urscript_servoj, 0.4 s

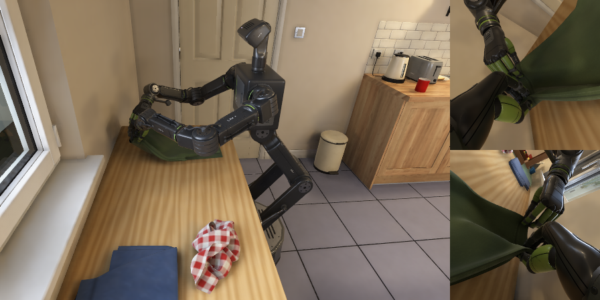R joints 51 25 -39 82 77 -64 -62, 589 -59 913, 39 20 -90, 3 97 23, 0, tips 17 46 121, 16 63 126, 3 60 125, -13 55 121, -27 56 109. L joints 75 35 -79 85 94 -42 -51, 583 53 915, 39 -12 -91, -7 99 -15, 0, tips 21 -47 120, 24 -62 127, 4 -55 124, -13 -51 122, -27 -53 110. Torso joints 395. Base. Camera 408 1270 1574, -17 -84 -51, -98 16 5
servoj([0.8918, 0.4338, -0.6869, 1.4346, 1.3499, -1.1164, -1.0779]) # right
rq_move(255) # right
set_thumb([0.017, 0.046, 0.121]) # right
set_index([0.016, 0.063, 0.126]) # right
set_middle([0.003, 0.060, 0.125]) # right
set_ring([-0.013, 0.055, 0.121]) # right
set_little([-0.027, 0.056, 0.109]) # right
servoj([1.3040, 0.6181, -1.3828, 1.4855, 1.6379, -0.7353, -0.8873]) # left
rq_move(255) # left
set_thumb([0.021, -0.047, 0.120]) # left
set_index([0.024, -0.062, 0.127]) # left
set_middle([0.004, -0.055, 0.124]) # left
set_ring([-0.013, -0.051, 0.122]) # left
set_little([-0.027, -0.053, 0.110]) # left
set_torso([0.395])
set_base([0.000, 0.000, 0.0000])

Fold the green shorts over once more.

servoj([0.8748, 0.4994, -0.6728, 1.6508, 1.2553, -1.0779, -0.9876]) # right
set_thumb([0.020, 0.075, 0.104]) # right
set_index([0.020, 0.038, 0.116]) # right
set_middle([0.005, 0.050, 0.120]) # right
set_ring([-0.013, 0.055, 0.122]) # right
set_little([-0.027, 0.057, 0.109]) # right
servoj([1.3791, 0.7087, -1.4270, 1.6956, 1.4432, -0.6550, -0.6966]) # left
set_thumb([0.020, -0.075, 0.103]) # left
set_index([0.019, -0.035, 0.115]) # left
set_middle([0.005, -0.046, 0.119]) # left
set_base([0.000, 0.000, 0.0002])
